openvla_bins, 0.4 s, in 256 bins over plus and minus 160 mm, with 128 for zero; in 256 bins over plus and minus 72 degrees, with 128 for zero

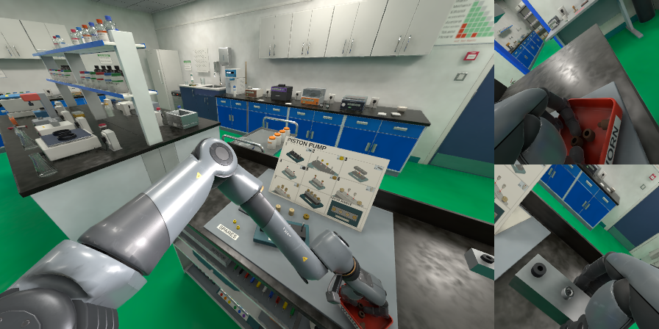R 554 229 313, 4 87 49, 58 -42 70, 35, tips 17 21 124, 26 72 125, 6 72 125, -15 72 121. L 311 390 454, 7 86 50, -95 -10 31, 5, tips 17 -31 107, 25 -59 109, 6 -45 63, -14 -43 56. Base. Camera 584, 0 -85 -52

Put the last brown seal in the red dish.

128 128 128 128 128 128 54 128 128 128 128 128 128 128 128 128 128 128 128 129 118 122 128 128 128 23 129 128 128 128 126 128 128 128 128 128 128 128 128 128 128
